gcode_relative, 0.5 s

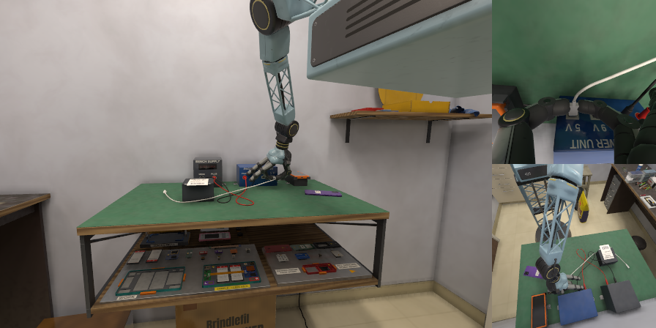R 883 -129 860, 36 2 -93, 14 99 7, 9, tips 0 -18 156, 30 126 155, 0 14 159, -30 126 156. Camera -81 423 1076, 92 -38 -12, -38 -92 1

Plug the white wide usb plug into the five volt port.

G91 G1 X1.0 Y0.3 Z0.7 A0.0 B0.0 C0.2 S0.0
